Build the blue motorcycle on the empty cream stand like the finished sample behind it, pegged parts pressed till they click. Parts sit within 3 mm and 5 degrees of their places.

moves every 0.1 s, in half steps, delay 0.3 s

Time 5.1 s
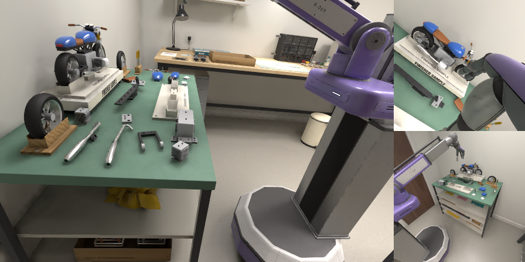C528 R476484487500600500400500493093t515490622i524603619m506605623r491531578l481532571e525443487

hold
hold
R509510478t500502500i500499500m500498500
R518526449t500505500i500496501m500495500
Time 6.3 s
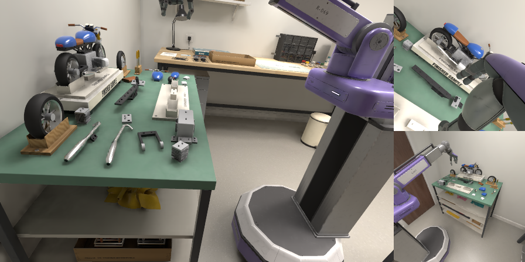C528 R484498463500600501400500494072t515504622i524591622m506591623r491531578l481532571e536456466

R534556393t500503500
R536556392t500505500i500498501m500496500l501500499
R536554394t501521497i499490500m500488498r500499497l501500497
R534554397498502500500t500501500i499500500m501500500r499500500l501500500
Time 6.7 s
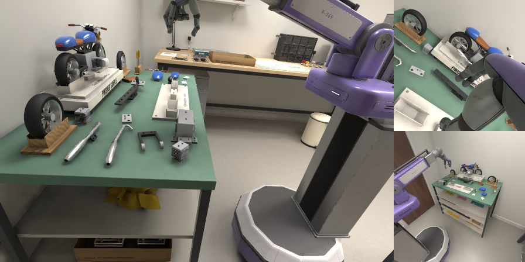C528 R491510440500600501400500495064t515507622i524586623m506586623r491531578l481532571e543467447

R532550403i500502499m500503500r500500501
R529544415m500507501
R521532435
R514520459i500501500
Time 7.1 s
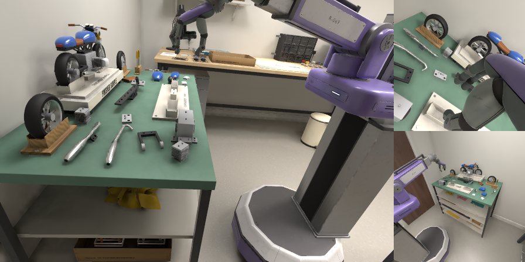C528 R499522418500600501400500495044t516520621i523579623m506578622r491531577l482532569e550477429

R507510482
Rr500500499
hold
hold
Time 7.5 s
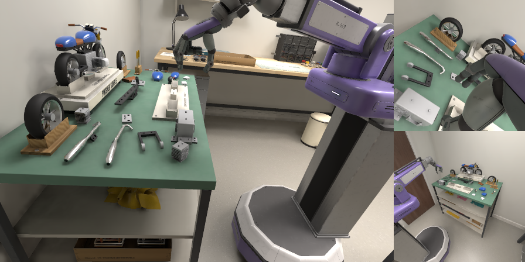C528 R503529403500600500400500496060t515511622i524585623m506585623r492531579l482532571e554483417

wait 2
R502496504
hold
R502496504
hold
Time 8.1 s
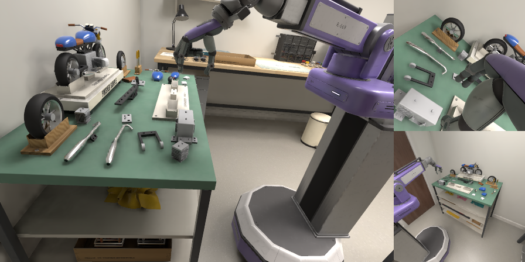C528 R504530403500600500400500495060t515510622i524585623m506585623r492531578l482532571e554483417

hold
hold
R500528502
R500560502
R500586502
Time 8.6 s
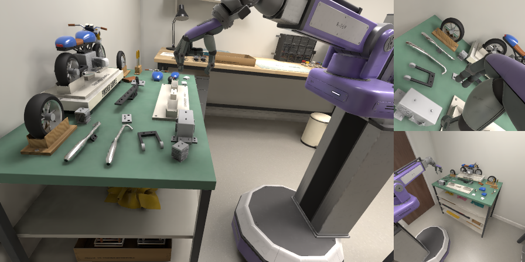C528 R504530403500600500400500495060t515510622i524585623m506585623r492531578l482532571e555483417

R500592502
R500578504
R500552504
R500524502
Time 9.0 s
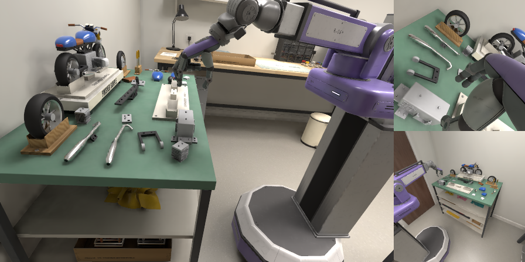C528 R503543403500600500400500495060t515510622i524585623m506585623r492531578l482532571e554492417

R500506502
hold
hold
hold
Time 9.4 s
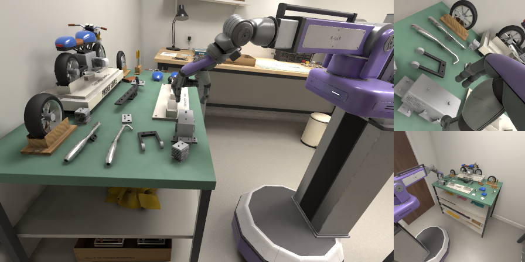C528 R503553403500600500400500495060t515510622i524585623m506585623r492531578l482532571e554502417

R498518492
R493538484
R491550480
R493548484
R498542492
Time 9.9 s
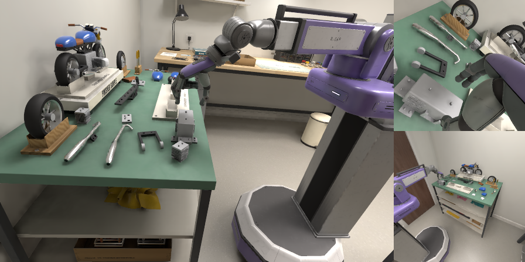C528 R503555402500600500400500495060t515510622i524585623m506585623r492531578l482532571e554503417

R500532500t500502500i500496500m500498500
R500516502t500505500i500493500m500495500
R500506504i500493500
Ri500494500m500495500
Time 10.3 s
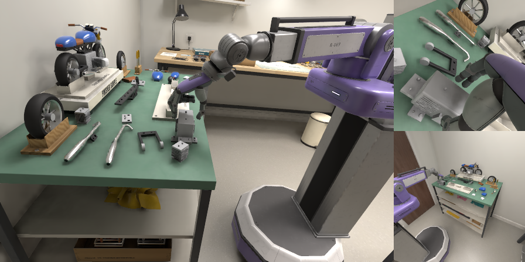C528 R501565399500600500400500495060t515510622i524585623m506585623r492531578l482532571e552511414

R502500502i500494500m500495500
Rt500501500i500500501m500495500
Rt500502500i500501500m500494500
Rt500503500i500502500m500494500
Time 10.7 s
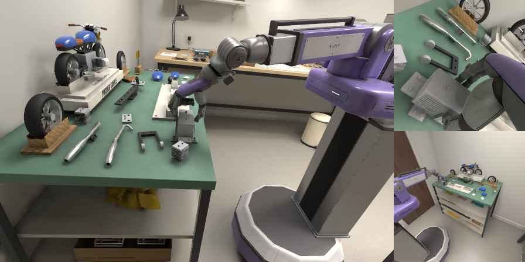C528 R501567399500600500400500495049t515515622i524578623m506580623r492531578l482532571e552513414

Rt500500499i500507500m500499500
Rt500508498i500503500m500496498r500500498l501500499
Rt501517496i499497500m500492497r500499496l501499497
Rt501522495i499491499m500489496l502499496
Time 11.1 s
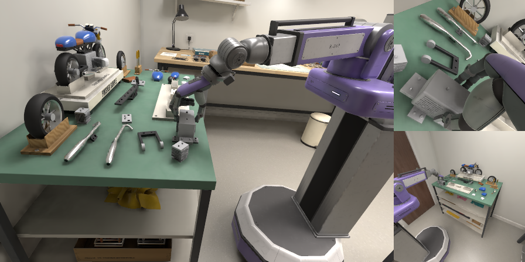C528 R501567399500600500400500495047t515515622i524578623m506576624r492531578l482532571e552513414

Rt501519496m500488497r500499496l502499496
Rt500518496i500494499m500484496r500499496l502500496
Rt500519496i500493500m500483496r500499496l501499496
Rr500499496l501499496
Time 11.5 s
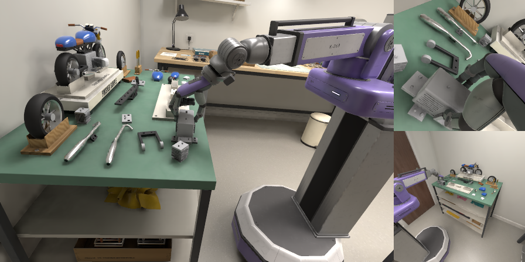C528 R501567399500600500400500495043t516519621i523578623m506577623r492530575l482531567e552513414

R500488502t500520495i500494500r500499496l501499496
R500474502r500499496l501500497
R502460502r500499496l501500498
R502450502r500499496l500501498
R502452504
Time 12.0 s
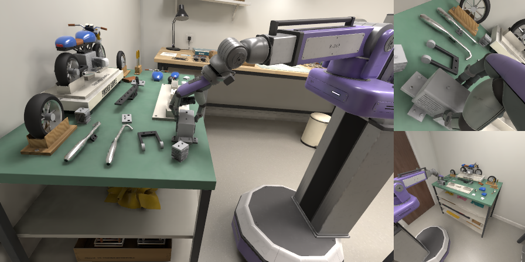C528 R501567399500600500400500495043t516518622i524577623m507576623r492529571l483530562e552513414

R500462504r500500496l500501499
R500474502
hold
hold
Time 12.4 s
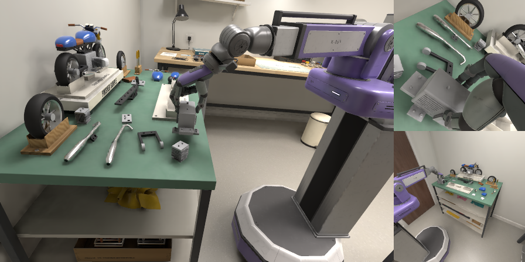C528 R501558399500600500400500495043t516518622i524577623m507576623r492528567l483530558e552506414

hold
B503500500
B511499500
B518499500
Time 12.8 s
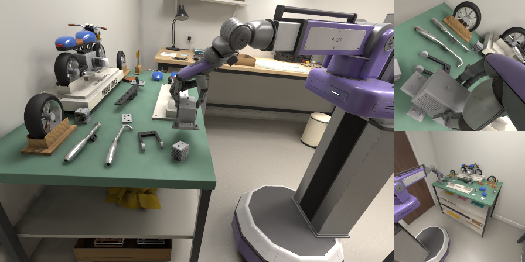C528 R501555399500600500400500495043t516518622i524577623m507576623r492528565l483531557e552504414

B517499500
hold
hold
hold
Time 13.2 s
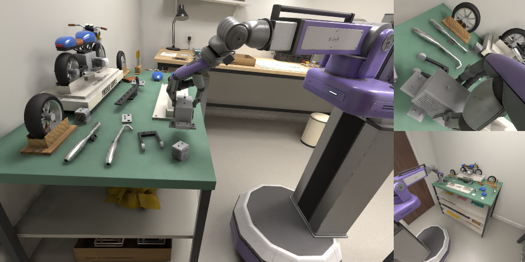C528 R497555399500600500400500495043t516518622i524577623m507576623r492528565l483531557e548504414

hold
hold
hold
hold
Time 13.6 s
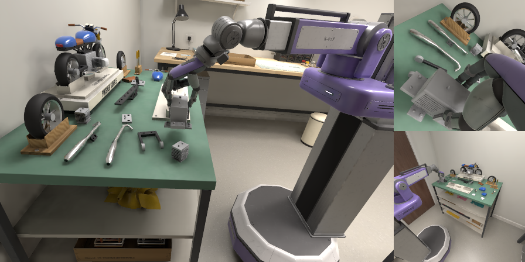C528 R495555399500600500400500495043t516518622i524577623m507576623r492528565l483531557e546503414

R497484526
R494470554
R489458584500498500500
R486452605
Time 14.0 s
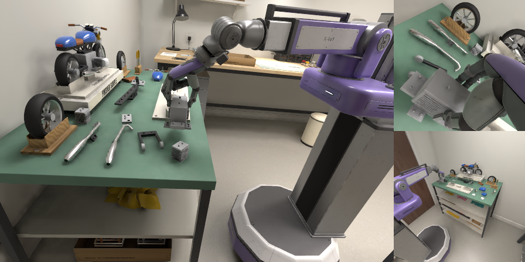C528 R495555399500600500400500495043t516518622i524577623m507576623r492528565l483531557e546504414

R485454617500498502500
R487460621
R487470627
R487480627502498500500
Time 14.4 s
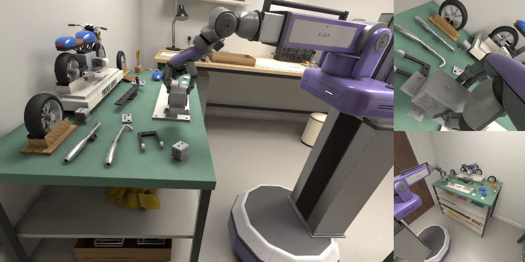C528 R493548414500600500400500494043t516518622i524577623m507576623r492528565l483531557e544498426

R485490629
R487500627
R487514627
R489524619502498502500
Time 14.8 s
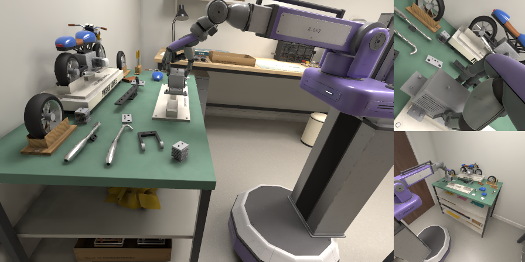C528 R489542439499600500400499493043t516518622i524577623m507576623r492528565l483531557e542493447

R490532600
R493538578
R496538546
R501534520
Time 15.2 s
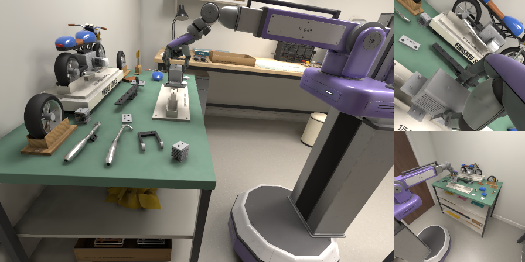C528 R486544465499600500400499492043t516518622i524577623m507576623r492528565l483531557e539495468

R502520504
hold
hold
hold
